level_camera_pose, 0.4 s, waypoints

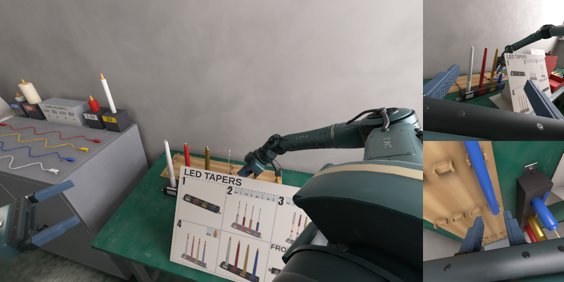R 119 536 524, -58 81 5, -26 -13 -96, 34. L -336 352 260, 80 -7 59, 59 5 -80, 110. Base. Head -39 34. Camera 612, 0 56 83, 100 0 0
R530634381442581505474487404034 L416588315580493559559505420110 B500500500 E500500

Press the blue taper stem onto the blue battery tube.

R529646379442581505474487404034
